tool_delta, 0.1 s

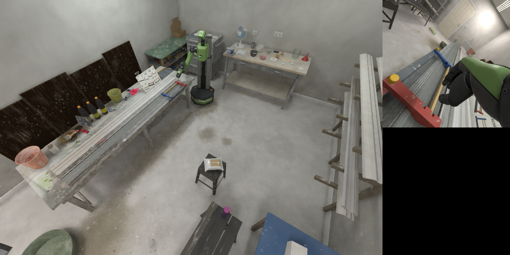R -263 1515 2396, -30 95 -10, -41 -22 -88, 23, tips 15 28 125, 21 66 126, 4 66 125, -12 66 122. Base. Camera 2388, -3 76 64, 100 4 0

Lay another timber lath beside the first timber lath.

R500500500500500500499t500500499i500500500m500500500r500500500 B495500433
